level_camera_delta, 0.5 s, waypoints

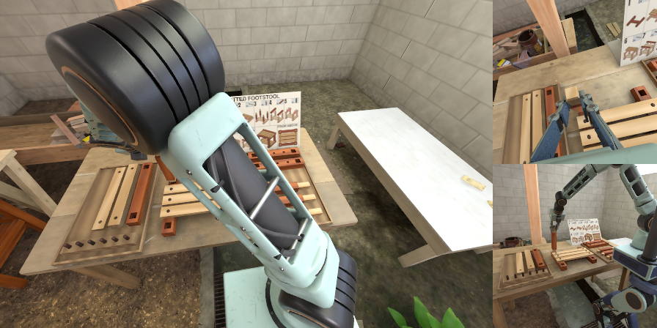R -334 489 494, -9 80 59, 99 1 15, 23. Base. Camera 1457, 0 75 66, 100 0 0

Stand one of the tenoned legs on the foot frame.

R500515500500500499477
